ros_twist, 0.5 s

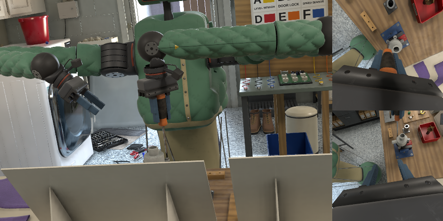R 553 -191 243, 0 71 -71, 100 0 0, 55. L 625 25 218, 0 0 -100, 67 -75 0, 29. Camera 1869 259 584, -95 -17 -27, -14 98 -12

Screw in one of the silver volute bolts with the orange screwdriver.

right_twist: {linear: {x: 0.000, y: 0.000, z: 0.000}, angular: {x: 0.00, y: 0.00, z: 0.00}}
right_gripper: {position: 0.055}
left_twist: {linear: {x: 0.000, y: 0.002, z: -0.010}, angular: {x: -0.01, y: 0.00, z: -0.51}}
left_gripper: {position: 0.000}
